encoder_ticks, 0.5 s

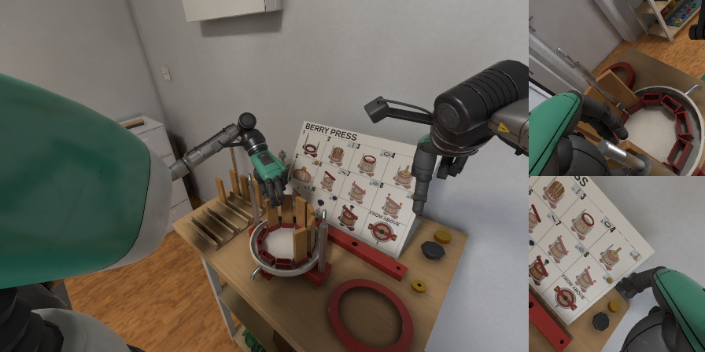R joints 133 64 -100 106 -97 76 -136, 559 -262 293, 0 0 -100, 100 -1 0, 96, tips 15 -12 123, 23 106 124, 6 106 125, -10 40 66, -21 39 60. L joints 87 17 -54 52 104 -103 -83, 574 67 153, -7 -10 -99, 50 86 -12, 27, tips 15 -25 124, 24 -67 125, 6 -68 125, -10 -41 61, -22 -41 55. Torso joints 175. Base. Camera 119 -205 580, 71 44 -54, 47 -88 -10
3565,2782,914,3259,945,2918,495,96,15,-12,123,23,106,124,6,106,125,-10,40,66,-21,39,60,3043,2247,1431,2636,3233,871,1102,27,15,-25,124,24,-67,125,6,-68,125,-10,-41,61,-22,-41,55,175,0,0,2048

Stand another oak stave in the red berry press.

3565,2781,914,3259,944,2918,495,96,15,-12,123,23,106,124,6,106,125,-10,40,66,-21,39,60,3067,2260,1452,2641,3234,877,1163,27,15,-25,124,24,-68,125,6,-68,125,-10,-41,65,-21,-39,59,175,0,0,2048
